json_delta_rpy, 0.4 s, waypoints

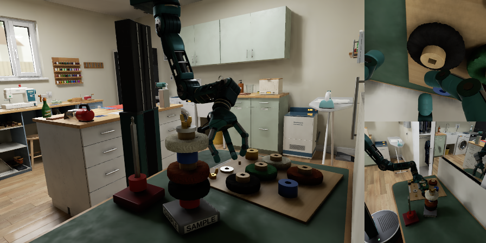R 460 -383 106, 38 -36 -85, 70 72 1, 48, tips 0 -61 152, 7 4 152, -24 14 152. Base. Camera 585 -1089 352, -38 91 -18, 92 38 -5

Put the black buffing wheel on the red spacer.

{"arm": {"position": {"x": 43.6, "y": 12.5, "z": -27.4}, "rotation": {"roll": -0.6, "pitch": 0.1, "yaw": -1.1}, "thumb": {"thumb_x": 0.0, "thumb_y": -0.1, "thumb_z": 0.0}, "index": {"index_x": -0.2, "index_y": 0.1, "index_z": 0.3}, "middle": {"middle_x": -0.6, "middle_y": 0.4, "middle_z": 0.4}}, "base": {"forward": 0.0, "left": 0.0, "turn_left": -0.1}}
